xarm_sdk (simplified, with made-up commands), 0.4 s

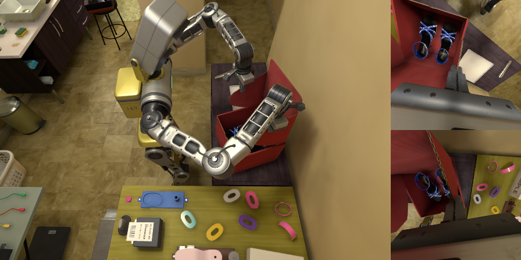R 502 -235 375, 11 2 -99, 21 -98 0, 2. L 430 -7 368, 11 2 -99, -26 96 0, 2. Base. Camera 215 -675 1113, -2 53 -85, 100 -6 -5
right.set_servo_cartesian([501.9, -235.0, 374.5, -179.9, -6.4, 12.1])
right.set_gripper_position(12)
left.set_servo_cartesian([430.3, -7.5, 368.2, -179.8, 6.2, -164.7])
left.set_gripper_position(12)
base.move(0.0, 0.0, 0.0)

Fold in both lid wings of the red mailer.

right.set_servo_cartesian([462.2, -242.4, 339.3, -178.8, -19.9, 10.2])
right.set_gripper_position(0)
left.set_servo_cartesian([393.5, -19.8, 328.8, -179.0, 20.3, -163.3])
left.set_gripper_position(0)
